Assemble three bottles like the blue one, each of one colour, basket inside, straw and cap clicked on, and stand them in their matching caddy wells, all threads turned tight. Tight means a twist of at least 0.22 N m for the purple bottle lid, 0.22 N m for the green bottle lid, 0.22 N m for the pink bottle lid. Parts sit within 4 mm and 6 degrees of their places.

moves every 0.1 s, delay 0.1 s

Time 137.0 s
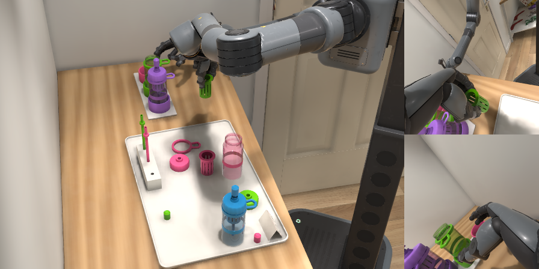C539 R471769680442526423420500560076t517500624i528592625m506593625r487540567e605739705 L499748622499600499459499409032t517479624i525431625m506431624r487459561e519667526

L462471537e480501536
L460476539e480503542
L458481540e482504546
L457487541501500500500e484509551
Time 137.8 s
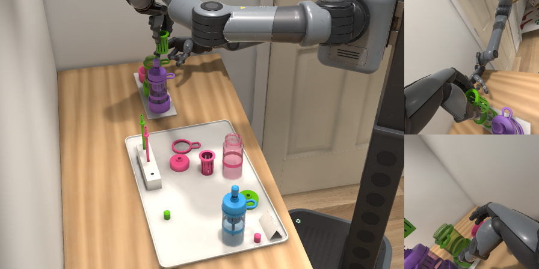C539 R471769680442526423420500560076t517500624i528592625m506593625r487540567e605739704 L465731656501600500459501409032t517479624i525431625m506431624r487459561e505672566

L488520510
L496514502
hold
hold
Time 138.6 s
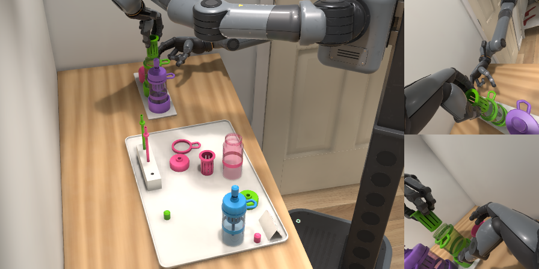C539 R471769680442526423420500560076t517500624i528592625m506593625r487540567e605739705 L458739662500600500459500409032t517479624i525431625m506431624r487459561e506677579

L499505499
L499505499
L499505499
L500505500
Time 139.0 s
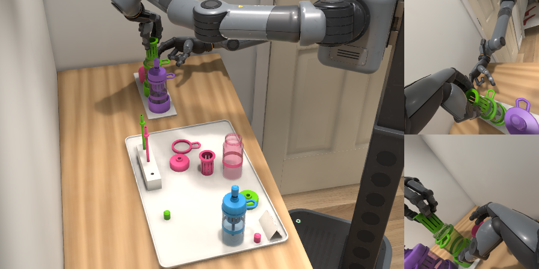C539 R471769680442526423420500560076t517500624i528592625m506593625r487540567e605739705 L457741662500600500459500409032t517479624i525431625m506431624r487459561e506678580

L500505500
L500505500
L500505500
L500505500
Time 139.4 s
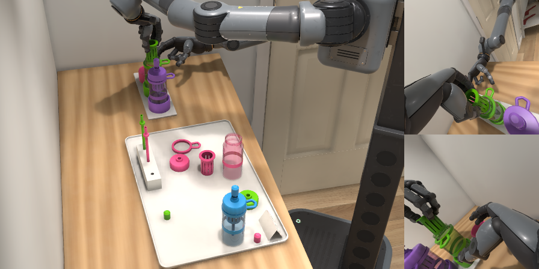C539 R471769680442526423420500560076t517500624i528592625m506593625r487540567e605739705 L457744662500600500459500409032t517479624i525431625m506431624r487459561e506679580

hold
L500501500
hold
hold
L501503499t501498500i500502500m500501500
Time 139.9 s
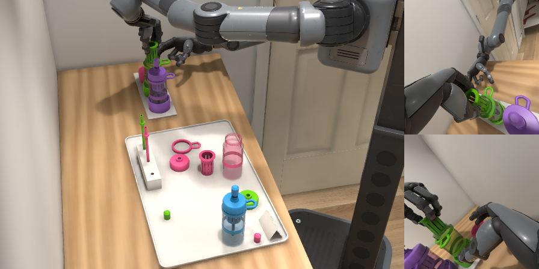C539 R471769680442526423420500560076t517500624i528592625m506593625r487540567e605739705 L457745662500600500459500409032t517479624i525431625m506431624r487459561e506680581

L502506499t501500500i500501500m500501500
L502508498t500501500i500499500m500499500
L501509499t500502500i500498500m500498500
L501512499t499502500i500497500m500497500
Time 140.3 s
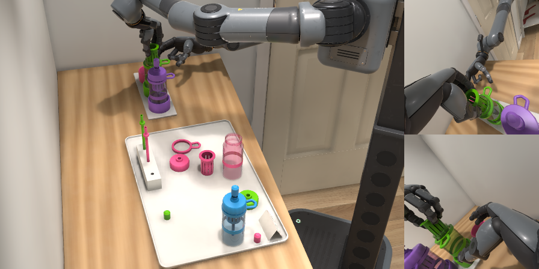C539 R471769680442526423420500560076t517500624i528592625m506593625r487540567e605739705 L458747661500600500459500409034t517481624i526431625m506430625r487459561e506681580

L501514500t500503500i500497500m500497500
L500515500500500501500t500503500i500497500m500497500
L500513500
L500508500t500501500i500498500m500498500
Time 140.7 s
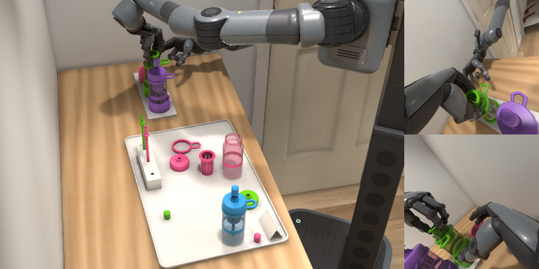C539 R471769680442526423420500560076t517500624i528592625m506593625r487540567e605739705 L458753661500600500459500409040t517483624i526427625m506427625r487459561e507684581

Lt500499500
Lm500499500
hold
Lt500501500i500496500m500497500r500500502
Lt500504500i501494500m500495500r500501504
Lm500495500r500501505
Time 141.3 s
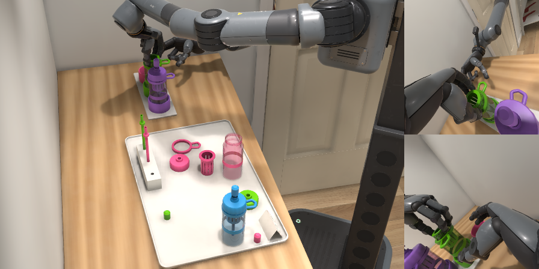C539 R471769680442526423420500560076t517500624i528592625m506593625r487540567e605739705 L458755661499600500459500409044t517485624i526425625m506424625r487459561e507686582

hold
Lt500501500r500500502
Lr500500501
R499500499 L501498500t500499500r500500501
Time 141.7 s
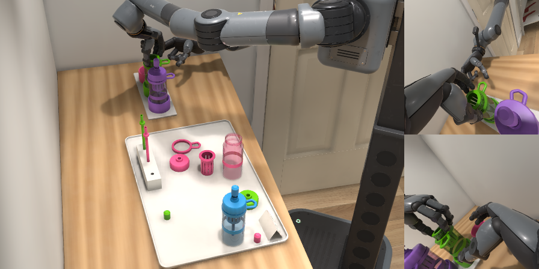C539 R471769680442526423420500560076t517500624i528592625m506593625r487540567e605739705 L458755661499600500459500409053t517488624i527419625m506419625r487460566e507686582

R495501492 L501488499
R490502485 L501476497500501500500t500502500i500497500m500497500e496485491
R486502479500499500500 L506465488500503500500t500506500i501493500m500493500e494478478
R485502477 L513459476500506500500m500494500e495474462
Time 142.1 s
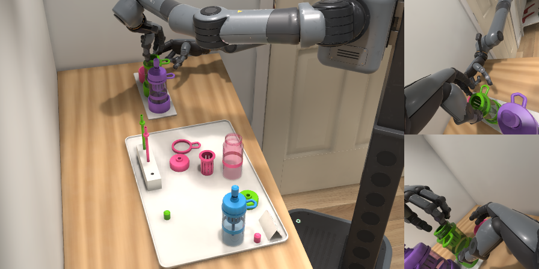C539 R468769676442525423420500560076t517500624i528592625m506593625r487540567e603740702 L458748660499600500458500409054t517488624i527418625m506418625r487460567e506683579

R487502480 L520461464500509499500
R490502484 L525469455500512499500
R492502488500500500500 L528478450500513499500
R492502489 L529485448500514499500
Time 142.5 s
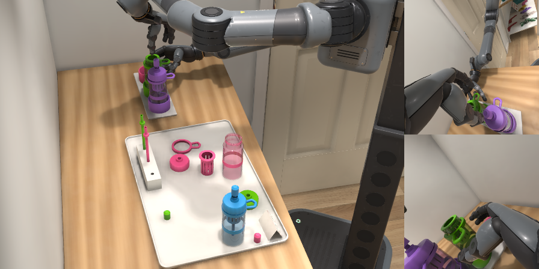C539 R463771668443525422419500559076t517500624i528592625m506593625r487540567e597741695 L467733644499600500446500416064t517493624i527413625m506413625r487460567e505673560

R492502489 L529490447499514499500e514487454
R493502491500500500500 L530494447499514499500
L530497447500514499500
R500500498t500502500i500498500m500498500 L531500446500514499500
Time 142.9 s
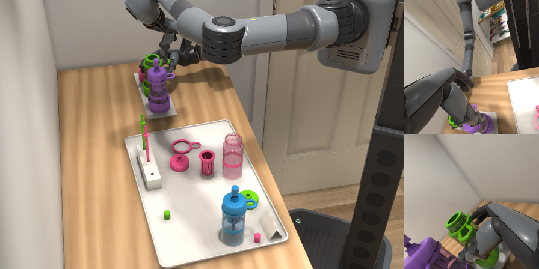C539 R459771664443525422419500559076t517500624i528592625m506593625r487540567e593741691 L480730622499600500430499429064t517493624i527412625m506413625r487460567e511668540

Rt500504500i500496500m500496500 L531502446499515499500
Ri500496500m500495500 L530504446499515499500e526487467
Rt500503500i500495500m500495500 L529507447499514499500
Rt500504500i500495500m500495500 L530509447499514499500
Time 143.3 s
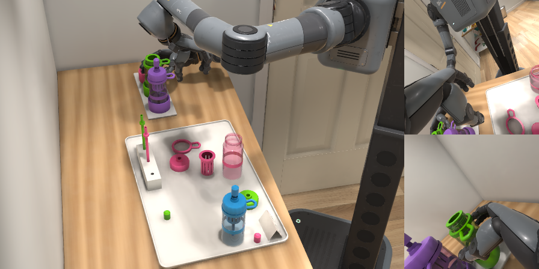C539 R460771664443525422419500559069t517504624i527589625m506589625r487540567e593742690 L493731599499600500417499445064t517493624i527412625m506413625r487460567e522664523

Ri500495500m500495500 L530512447500514499500
Rt500504500i500495500m500495500 L529514447500514499500
Rt500503500i500495500m500495500 L529516448499514499500
Rt500504500i500495500m500494500 L529518449499514500500
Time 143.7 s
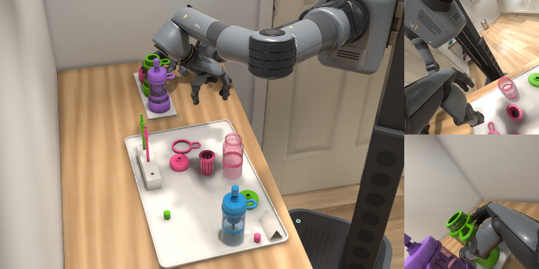C539 R460771664443525422419500559059t517507624i527583625m506583625r487540567e593741691 L506736576499600501407500463064t517493624i527412625m506413625r487460567e535659511

Ri500495500m500499500 L528522450499513500500
Rt500499500i500495500 L527524451499513499500
R500500500t500501500i500499500m500498499 L527528452499513499500
Rt501512499i500495499m500493498r500500499 L525531454500512500500
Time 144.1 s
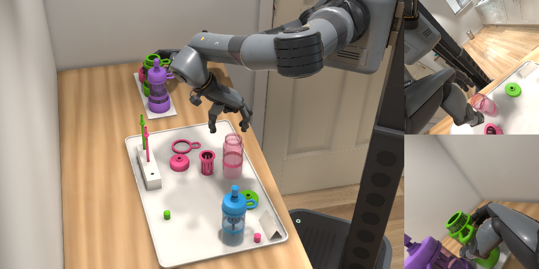C539 R460771664443525422419500559055t517508624i526579625m506581625r487540567e593741691 L518746555500600500402500482064t517493624i527412625m506413625r487460567e548655505

Rt501524497i499491498m500488497r500500497 L523536458500511500500
Rt502531495i499486498m500485497 L521540462499510500500
Rt502529495r500500497 L517545470499508500500
Rt502530494i499484497m500483496r500500497 L513546478500506500500
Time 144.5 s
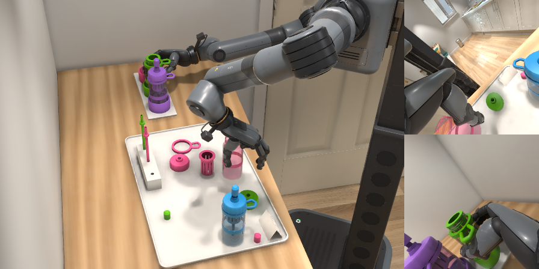C539 R460771664443525422419500559051t517511624i526578624m506579624r487540564e593741690 L527762537500600500400500497064t517493624i527412625m506413625r487460567e553653503

L507538487500504500500
Rr500500497 L503527495
L502514499
Ri499486498m500484496r500500497 L501504500
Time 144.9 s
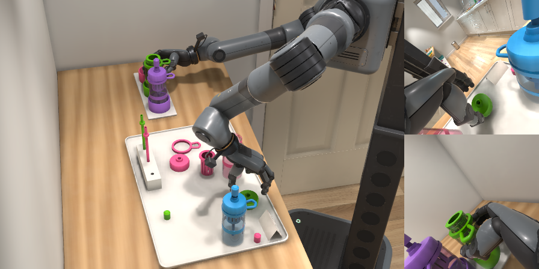C539 R459771664443525422419500559051t517511623i526577624m506579625r487540561e593742690 L530777532500600500400500502064t517493624i527412625m506413625r487460567e548660503

hold
hold
Ri499485498r500501498
hold
